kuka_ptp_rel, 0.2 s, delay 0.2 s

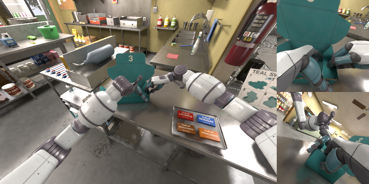R joints 80 40 -59 81 126 -65 -80, 749 -76 63, 3 49 -87, -15 86 49, 2, tips 21 46 152, 23 81 154, 9 56 78. L joints 60 25 -42 111 28 -80 86, 735 -29 44, 6 -60 -80, -92 -34 18, 111, tips 21 7 154, 30 -123 155, 5 -124 155. Torso joints 473. Base. Head 0 42. Camera 202 -1 551, 74 0 -67, 0 -100 0

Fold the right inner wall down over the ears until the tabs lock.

R: PTP_REL {A1 -0.49, A2 -0.28, A3 0.08, A4 -0.56, A5 -0.16, A6 0.09, A7 -0.38}
R: GRIP(0.0)
R: SET_thumb({thumb_x -1.2, thumb_y 0.2, thumb_z 0.0})
R: SET_index({index_x 0.4, index_y -0.2, index_z -0.2})
L: PTP_REL {A1 0.05, A2 -0.02, A3 0.02, A4 -0.11, A5 0.06, A6 0.03, A7 -0.06}
L: GRIP(109.9)
L: SET_middle({middle_x 0.4, middle_y 1.0, middle_z -0.6})
